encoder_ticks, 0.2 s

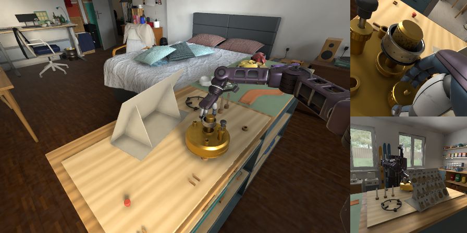R joints 82 82 -88 72 128 -74 -63, 423 -435 118, -13 11 -98, 64 77 0, 29, tips 12 19 104, 20 60 105, 5 61 105, -8 34 54, -18 33 48. Torso joints 680. Base. Camera 418 204 573, 20 -79 -58, -97 -24 -1
2983,2978,1041,2872,3507,1204,1326,29,12,19,104,20,60,105,5,61,105,-8,34,54,-18,33,48,680,0,0,2048

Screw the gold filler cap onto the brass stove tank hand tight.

2980,2996,1042,2901,3499,1243,1377,14,13,33,100,19,53,103,5,52,103,-8,34,52,-17,33,47,680,0,0,2048
